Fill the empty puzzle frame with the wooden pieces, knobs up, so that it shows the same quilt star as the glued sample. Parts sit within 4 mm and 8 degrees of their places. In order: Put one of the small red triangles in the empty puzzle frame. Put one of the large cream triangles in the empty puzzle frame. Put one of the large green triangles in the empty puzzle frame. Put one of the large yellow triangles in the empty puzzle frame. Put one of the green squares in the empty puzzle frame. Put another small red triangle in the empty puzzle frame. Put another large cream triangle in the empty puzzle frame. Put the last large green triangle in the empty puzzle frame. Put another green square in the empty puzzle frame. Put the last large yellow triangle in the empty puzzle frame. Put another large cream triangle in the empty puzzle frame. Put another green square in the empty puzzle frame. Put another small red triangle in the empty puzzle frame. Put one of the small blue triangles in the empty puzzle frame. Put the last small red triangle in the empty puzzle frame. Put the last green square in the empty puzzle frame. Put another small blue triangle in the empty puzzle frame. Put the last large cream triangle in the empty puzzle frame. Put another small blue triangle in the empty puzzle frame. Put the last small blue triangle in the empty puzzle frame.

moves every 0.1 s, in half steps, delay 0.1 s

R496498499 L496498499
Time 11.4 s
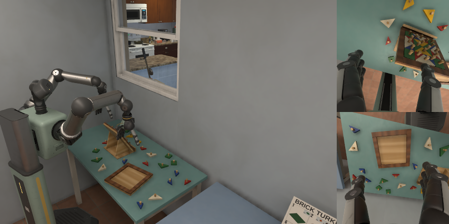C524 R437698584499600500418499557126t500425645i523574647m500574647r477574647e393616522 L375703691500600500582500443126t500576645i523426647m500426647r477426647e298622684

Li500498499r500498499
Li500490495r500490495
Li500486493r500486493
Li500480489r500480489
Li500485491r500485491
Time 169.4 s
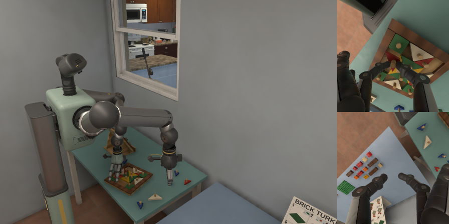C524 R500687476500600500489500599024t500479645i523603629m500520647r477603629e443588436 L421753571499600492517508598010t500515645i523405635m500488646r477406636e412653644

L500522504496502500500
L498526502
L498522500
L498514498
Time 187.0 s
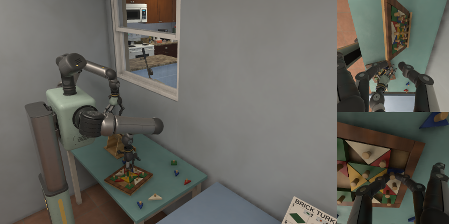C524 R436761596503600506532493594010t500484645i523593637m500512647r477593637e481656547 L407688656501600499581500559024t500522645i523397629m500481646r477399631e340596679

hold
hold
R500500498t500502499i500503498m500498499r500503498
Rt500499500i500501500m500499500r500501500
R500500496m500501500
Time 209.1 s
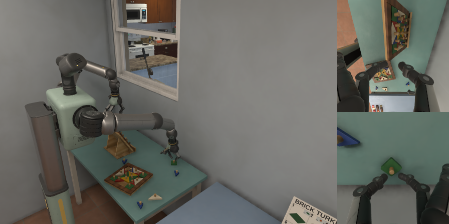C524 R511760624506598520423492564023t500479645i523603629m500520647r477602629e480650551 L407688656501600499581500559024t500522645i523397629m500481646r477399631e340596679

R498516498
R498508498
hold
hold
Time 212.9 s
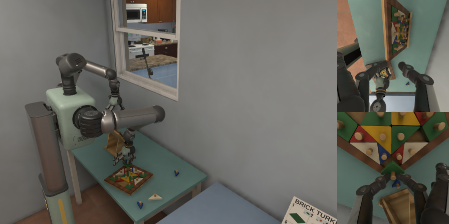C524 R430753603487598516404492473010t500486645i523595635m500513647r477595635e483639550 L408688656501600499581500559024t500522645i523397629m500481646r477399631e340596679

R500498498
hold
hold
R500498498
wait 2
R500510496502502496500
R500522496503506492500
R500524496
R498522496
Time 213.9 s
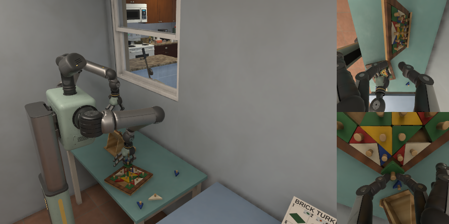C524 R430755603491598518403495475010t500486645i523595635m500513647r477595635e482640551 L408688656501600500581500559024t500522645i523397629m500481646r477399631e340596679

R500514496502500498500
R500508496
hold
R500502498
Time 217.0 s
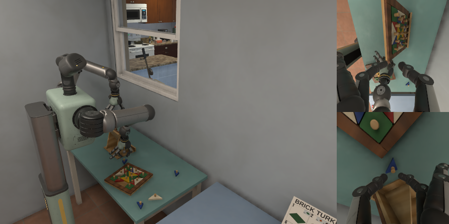C524 R420756626488598517403492478023t500479645i523597634m500520647r477600632e469644566 L407688656501600499581500559024t500522645i523397629m500481646r477399631e340596679

R494510504
hold
R500498498500500500500
hold
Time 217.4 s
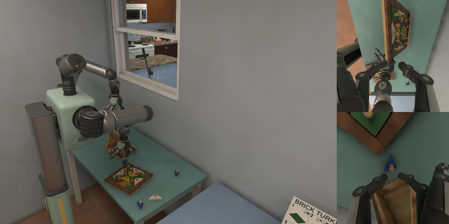C524 R418758629488598517403492478023t500479645i523597634m500520647r477601631e466646568 L408687656501600500581500559024t500522645i523397629m500481646r477399631e340596679

hold
hold
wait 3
R500500494
R499504492
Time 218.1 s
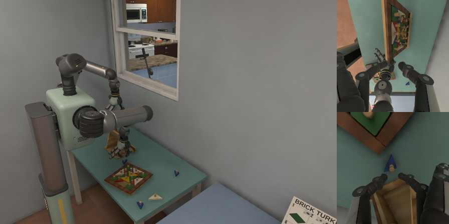C524 R418758629488598517403492478023t500479645i523597634m500520647r477601631e465646569 L407688656501600499581500559024t500522645i523397629m500481646r477399631e340596679

R499512492
R500518494
R498520496
R498520496e497530492
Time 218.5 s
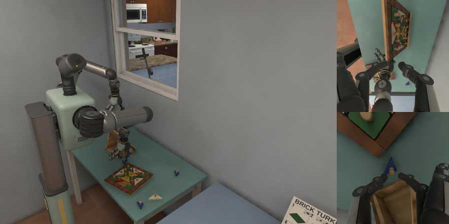C524 R418761628488598517403492478023t500479645i523597634m500520647r477601631e465648568 L407688656501600499581500559024t500522645i523397629m500481646r477399631e340596679

R500514496e499526492
R500508496e501520492
hold
hold
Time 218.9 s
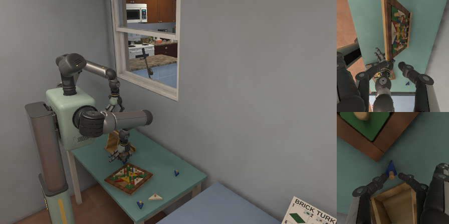C524 R418765628488598517403492478023t500479645i523597634m500520647r477601631e465653567 L407688656501600499581500559024t500522645i523397629m500481646r477399631e340596679

R500498498
hold
Rt500502500m500497500r500502498
Rt500505500m500494500
hold
Rt500505500m500494500
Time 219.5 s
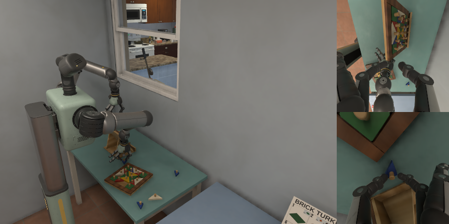C524 R418765628488598517403492478020t500480645i523597634m500518647r477601631e465653567 L407688656501600499581500559024t500522645i523397629m500481646r477399631e340596679

Rt500505500m500494500
Rt500505500m500494500
Rt500501500m500497499
Rt500502499i500503497m500495498r500501499
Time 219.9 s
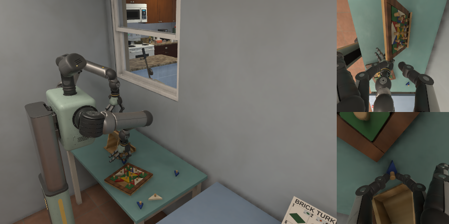C524 R418765628488598517403492478010t500485645i523597634m500512648r477600631e465653567 L407688656501600499581500559024t500522645i523397629m500481646r477399631e340596679

R500496498i500502498m500495497r500499500
R500486498i500502499m500496498r500499501
R500472496500498500500
R499448490500490500500
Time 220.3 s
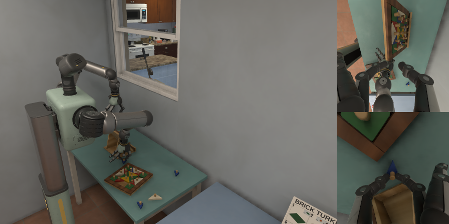C524 R418764628488598517403492478010t500484645i523596635m500512647r477597634e466653567 L407688656501600499581500559024t500522645i523397629m500481646r477399631e340596679

R499432480500478500500i500500499r500500499
R502446468500462500500i500498501
R501468458500448500500i500497503r500499500
R501484450500438500500i500497502r500497502
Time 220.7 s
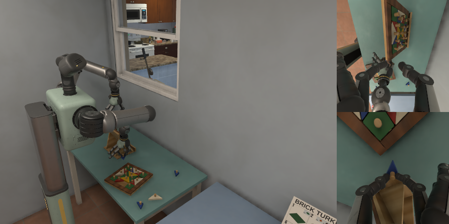C524 R418753625486598516406492466010t500484645i523597633m500512647r477597634e470644565 L407688656501600499581500559024t500522645i523397629m500481646r477399631e340596679

R500494448498434500500e508468497
R500500448498434500500e502468502
R498498448500434500500
R500498448500434500500
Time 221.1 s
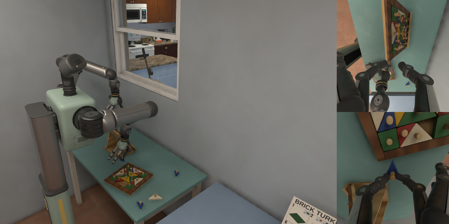C524 R418750613480598506437492423010t500484645i523594636m500512647r477595635e473637563 L408688656501600499581500559024t500522645i523397629m500481646r477399631e340597679

R500500448498436500500
R500498448498436500500
R498498448500436500500
R498500448500434500500
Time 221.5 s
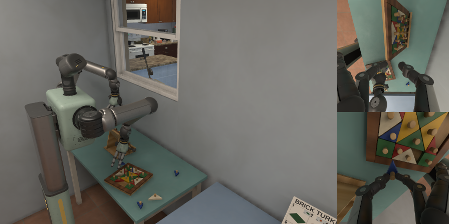C524 R418750601480598496482492402010t500484645i523594636m500512647r477594635e472631564 L408688656501600499581500559024t500522645i523397629m500481646r477399631e340596679

R498502446498434500500e493492509
R498504448498434500500e496502506
R498506448500434500500e500512502
R499506454500444498500e498510506
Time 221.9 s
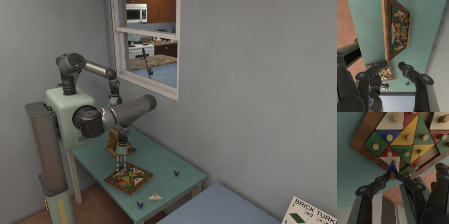C524 R418751590484598486532492406010t500484645i523594636m500512647r477594635e471629565 L407687656501600499581500559024t500522645i523397629m500481646r477399631e340596679

R497506460500454500500e498510504
R498504472500468500500e502514500
R499502486500484500500e504516498
R500500494e502510500
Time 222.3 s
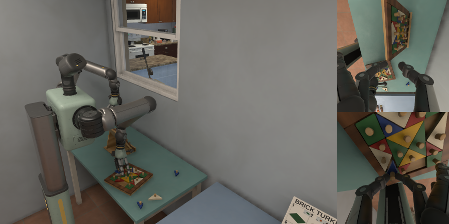C524 R418752582490598482563492423010t500484645i523594636m500512647r477594635e471631565 L407688656501600499581500559024t500522645i523397629m500481646r477399631e340596679

Re500502502
hold
hold
hold
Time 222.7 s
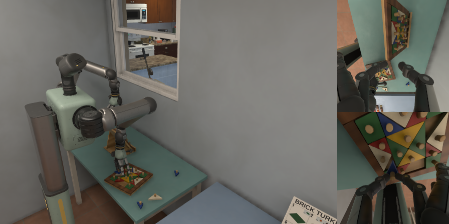C524 R418753581490598481565492424010t500484645i523594636m500512647r477594635e471632565 L408688656501600499581500559024t500522645i523397629m500481646r477399631e340596679

hold
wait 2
R502512494506502504500
R503524492513506509500e535538459
R503524492e533544460
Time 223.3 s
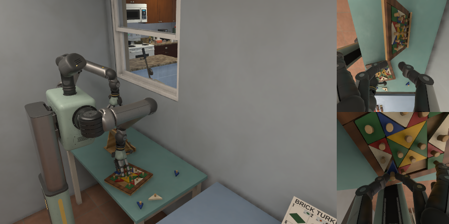C524 R418754581489598483564494424010t500484645i523594636m500512647r477594635e472633564 L407688656501600499581500559024t500522645i523397629m500481646r477399631e340596679

R502522494504502504500e515534479
R500516498e505518492
R498508500e502512496
R498504498e504510494
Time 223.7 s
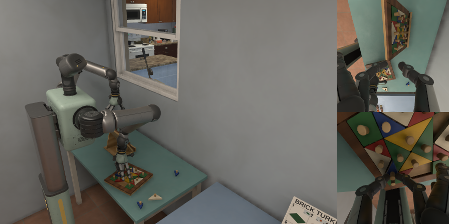C524 R418759581485598488563500422010t500484645i523594636m500512647r477594635e477640558 L408688656500600500581500559024t500522645i523397629m500481646r477399631e340596679

R500504496e503516492
R502504496e504510494
Re500508498
hold
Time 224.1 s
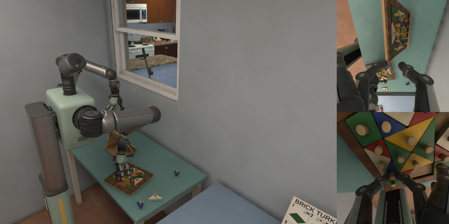C524 R418760581485598488563500422010t500484645i523594636m500512647r477594635e477643557 L407688656501600499581500559024t500522645i523397629m500481646r477399631e340596679

hold
R498502498
R498508498
R500508498
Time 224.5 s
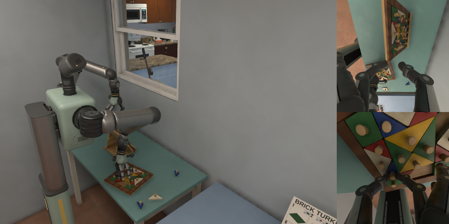C524 R418761581485598488563500422010t500484645i523594636m500512647r477594635e477644557 L407688656501600499581500559024t500522645i523397629m500481646r477399631e340596679

R500506498
R500504498
hold
hold
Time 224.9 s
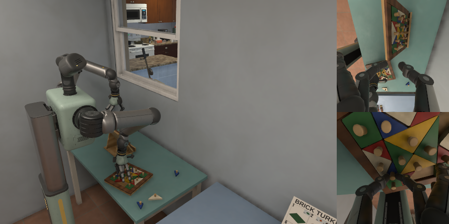C524 R418762581485598488563500422010t500484645i523594636m500512647r477594635e477645557 L407688656501600500581500559024t500522645i523397629m500481646r477399631e340596679

R500500496m500498499
R500502496t500501500m500499500
Rt500499500m500501500
R500500498
Rt500498500m500501500
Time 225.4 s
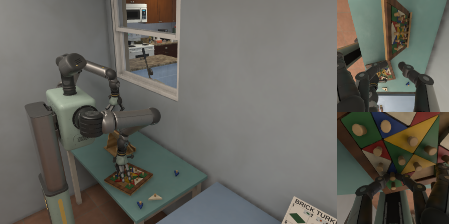C524 R418762581485598488563500422010t500485645i523594636m500512647r477594635e477645557 L407688656501600499581500559024t500522645i523397629m500481646r477399631e340596679

R500496498t500498500m500501500
R500486498t500495500m500504500
R504472496500502500500t500493500i500503498m500507500r500503498
R519460483500510500500t500495500i500506496r500505496
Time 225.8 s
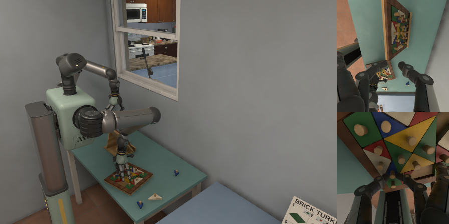C524 R418760581485598488562500422016t500482645i523594636m500515647r477594635e477644557 L408688656501600499581500559024t500522645i523397629m500481646r477399631e340596679

R540458467500520498500t500498500i500506495r500506495
R569472449498536498500i500505496r500505496
R589490432496548498500r500504497e566498377
R603500421496554500500i500503498e563516343
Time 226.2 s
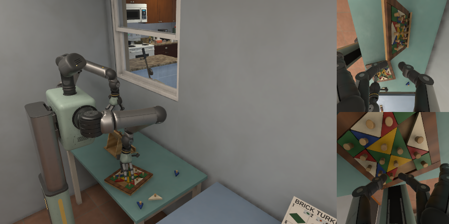C524 R430753573484598490545499411024t500478645i523601631m500520647r477601630e485638546 L407688656501600499581500559024t500522645i523397629m500481646r477399631e340596679

R606502416496556500500e548516332
R610500414496558498500e529500342
R605498419496556498500e511500347
R607498420496556498500e496506354
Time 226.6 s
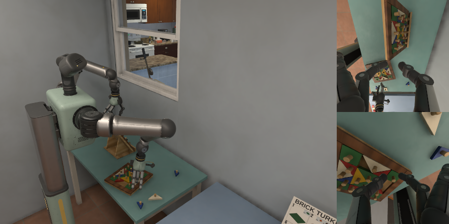C524 R451754557481598495509496400024t500478645i523603629m500520647r477602629e496640511 L408687655500600499581500559024t500522645i523397629m500481646r477399631e340596679

R605502421494554500500
R595508427496550500500
R578516440498542500500
R550522462498526500500
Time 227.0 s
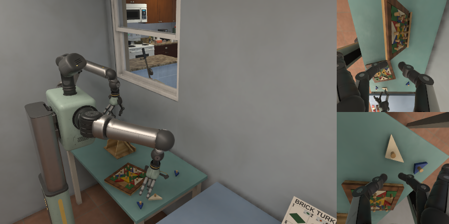C524 R475755539479598501464493407024t500478645i523603629m500520647r477602629e494640482 L408687655501600500581500559024t500522645i523397629m500481646r477399631e340596679

R521522483498512500500
R508512493
R500502500
R498498500500500498500
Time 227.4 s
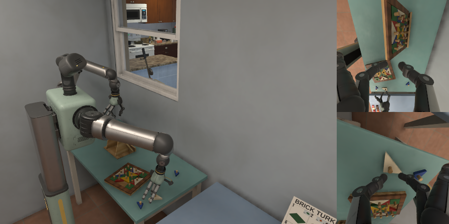C524 R481758536479598501456492410024t500478645i523603629m500520647r477602629e492641477 L408687655500600500581500559024t500522645i523397629m500481646r477399631e340596679

hold
hold
hold
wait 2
R496498500
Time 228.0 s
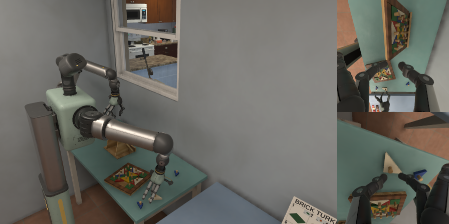C524 R481758536479598501456492411024t500478645i523603629m500520647r477602629e492641477 L408687655500600500581500559024t500522645i523397629m500481646r477399631e340596679

hold
R496500500
R498500500
hold
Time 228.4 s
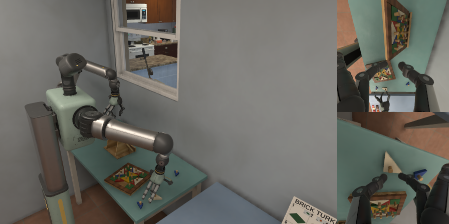C524 R480758536479598501456492411024t500478645i523603629m500520647r477602629e492641478 L408687655500600500581500559024t500522645i523397629m500481646r477399631e340596679

hold
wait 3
R498508500
R500516502
R500522502
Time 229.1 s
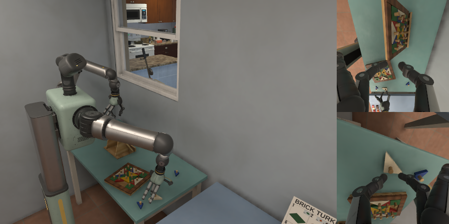C524 R480760536479598501456492410024t500478645i523603629m500520647r477602629e492642478 L408687655501600500581500559024t500522645i523397629m500481646r477399631e340596679

R500522500
R498516498
R498508498
R498502500
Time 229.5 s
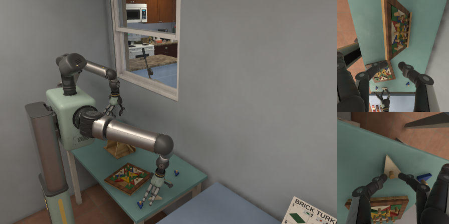C524 R481764536479598501456492411024t500478645i523603629m500520647r477602629e492644480 L408687656500600500581500559024t500522645i523397629m500481646r477399631e340596679

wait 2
Rt500502500m500497500
Rt500505500m500494500
Rt500505500
Rt500505500m500494500
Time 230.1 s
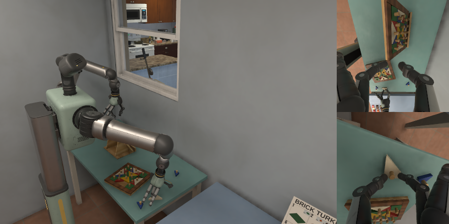C524 R480764537479598501456492411021t500480645i523603629m500518647r477602629e492644480 L408687655501600500581500559024t500522645i523397629m500481646r477399631e340596679

Rt500505500m500494500
Rt500505500m500494500
Rt500501500m500498499
Rt500502499i500498501m500495498r500498502
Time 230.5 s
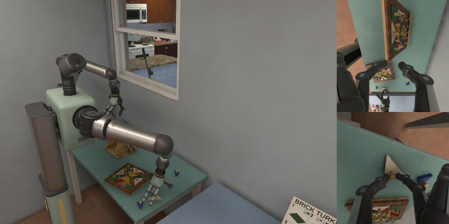C524 R480764537479598501456492411011t500484645i523603629m500512648r477602629e492644480 L408687655501600500581500559024t500522645i523397629m500481646r477399631e340596679

R498496500i500497503m500495497r500495504
R498486500t500504499i500497503m500494498r500495504
R494470500500502500500i500495504r500496503
R478444508500506500500i500497502r500496503e501472492
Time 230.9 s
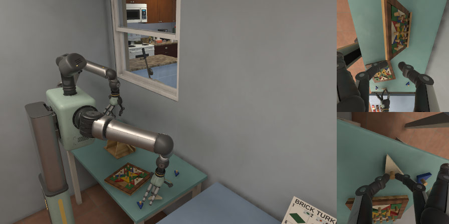C524 R480763537479598501456492411010t500484645i523601631m500512647r477598633e492644480 L408687655500600500581500559024t500522645i523397629m500481646r477399631e340596679

R459430519500514500500
R428444535500524500500
R399472547500534500500
R383490554500540500500
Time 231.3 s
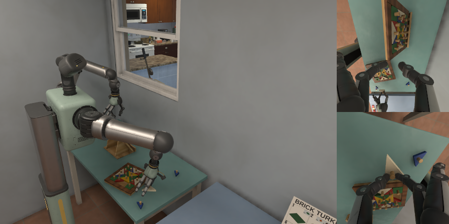C524 R471751541480598504447492416010t500485645i523593637m500512647r477595635e492639477 L408687655500600500581500559024t500522645i523397629m500481646r477399631e340596679

R378498559500542502500e511534569
R374500559502542502500e510536586
R380500556502540500500
R389504550500538500500
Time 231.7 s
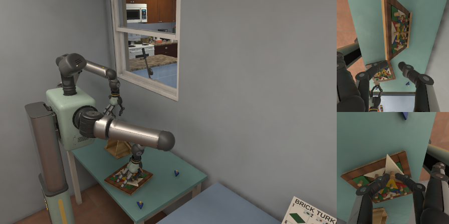C524 R446750554482598509424492436010t500485645i523593637m500512647r477595635e495646492 L408687656500600500581500559024t500522645i523397629m500481646r477399631e340596679

R405510543500534500500
R438510528502522502500
R467506514502512502500
hold
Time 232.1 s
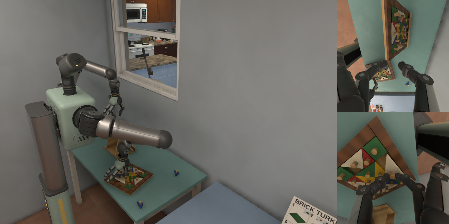C524 R426752563484598513411492456010t500485645i523593637m500512647r477595635e493656511 L407688656501600499581500559024t500522645i523397629m500481646r477399631e340596679

R498500496
hold
hold
hold
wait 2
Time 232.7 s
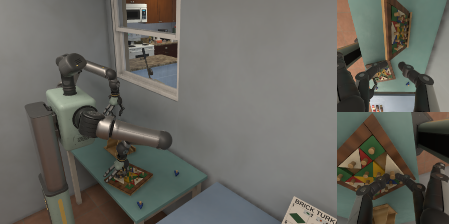C524 R424753564484598514410491457010t500485645i523593637m500512647r477595635e492657512 L408688656501600500581500559024t500522645i523397629m500481646r477399631e340596679

R502500498
hold
hold
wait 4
R498502502500502496500
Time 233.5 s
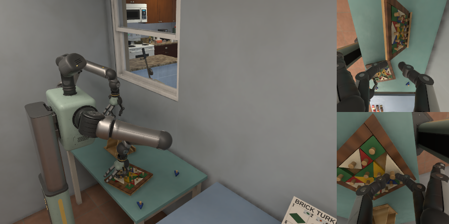C524 R425753564484598514410491457010t500485645i523593637m500512647r477595635e492657512 L408688656501600500581500559024t500522645i523397629m500481646r477399631e340596679

R498506506501504492500
R498514506501504492500
R500522502
R500520500500500498500
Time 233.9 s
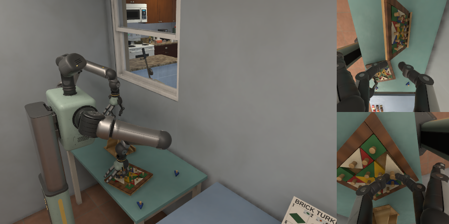C524 R425755565488598515409495459010t500485645i523593637m500512647r477595635e491659515 L408688656501600500581500559024t500522645i523397629m500481646r477399631e340596679

R500516498
R498510498
R500506498e500498504
R500504498
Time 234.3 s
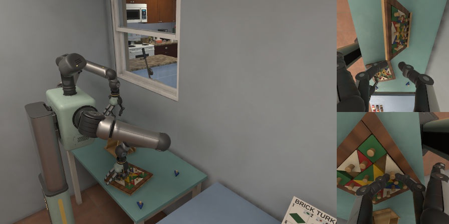C524 R425758565489598514409496460010t500485645i523593637m500512647r477595635e490662515 L408687656501600500581500559024t500522645i523397629m500481646r477399631e340596679

R500506498
R498508498
R496510498
R496508498
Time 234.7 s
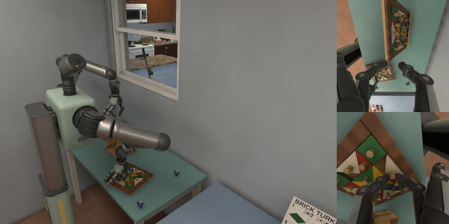C524 R425760565489598514409496460010t500485645i523593637m500512647r477595635e490662515 L408688656501600500581500559024t500522645i523397629m500481646r477399631e340596679

R496506498
hold
R500502498
hold
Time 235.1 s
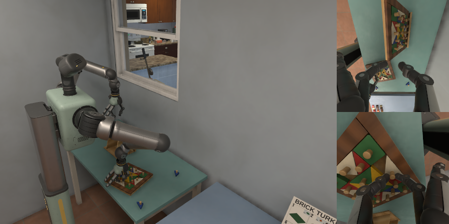C524 R424762565489598515409496459010t500485645i523593637m500512647r477595635e490663516 L408687656501600500581500559024t500522645i523397629m500481646r477399631e340596679

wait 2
R498500498t500502499i500502498m500498499
Rt500499500i500501500m500499500
Rm500501500
R500500498t500499500m500501500
